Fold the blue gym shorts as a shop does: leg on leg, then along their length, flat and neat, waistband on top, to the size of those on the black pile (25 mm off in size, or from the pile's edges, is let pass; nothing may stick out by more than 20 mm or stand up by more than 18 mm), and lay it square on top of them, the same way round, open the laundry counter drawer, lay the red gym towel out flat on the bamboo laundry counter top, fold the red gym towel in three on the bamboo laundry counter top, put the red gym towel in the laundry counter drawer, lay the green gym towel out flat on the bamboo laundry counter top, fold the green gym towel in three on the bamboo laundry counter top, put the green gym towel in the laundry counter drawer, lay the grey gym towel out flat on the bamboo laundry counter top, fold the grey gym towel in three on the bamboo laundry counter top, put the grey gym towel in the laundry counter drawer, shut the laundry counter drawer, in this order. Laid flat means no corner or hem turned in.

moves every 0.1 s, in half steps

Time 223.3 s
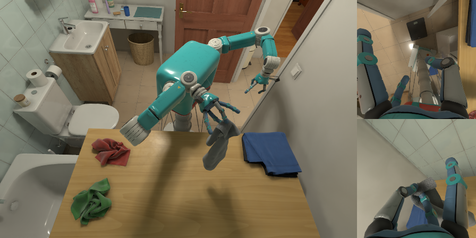C555 R549632342563518425489598514002t500495625i577500622m500511625r425500622e463648339 L638704458500600500546500411050t500532623i596500608m500468623r404500608e645653531

hold
hold
hold
hold
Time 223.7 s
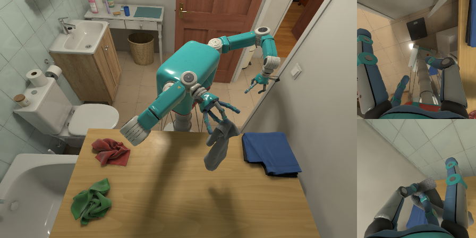C555 R549632342563518425489598514002t500495625i577500622m500511625r425500622e463648339 L638704458500600500546500411050t500532623i596500608m500468623r404500608e645653531

hold
hold
hold
hold
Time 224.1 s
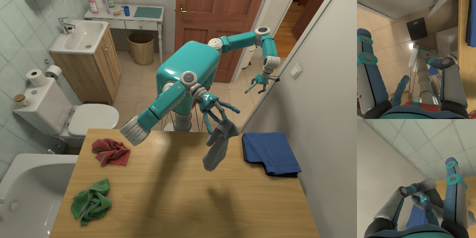C555 R549632342563518425489598514002t500495625i577500622m500511625r425500622e463648339 L638704458500600500546500411050t500532623i596500608m500468623r404500608e645653531

hold
hold
hold
hold
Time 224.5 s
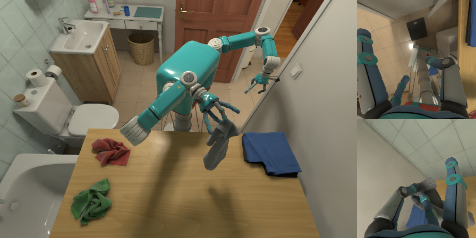C555 R549632342563518425489598514002t500495625i577500622m500511625r425500622e463648339 L638704458500600500546500411050t500532623i596500608m500468623r404500608e645653531

hold
hold
hold
hold
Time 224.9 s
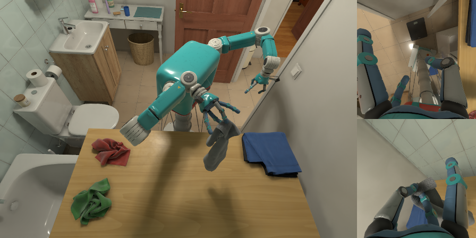C555 R549632342563518425489598514002t500495625i577500622m500511625r425500622e463648339 L638704458500600500546500411050t500532623i596500608m500468623r404500608e645653531

hold
hold
hold
hold
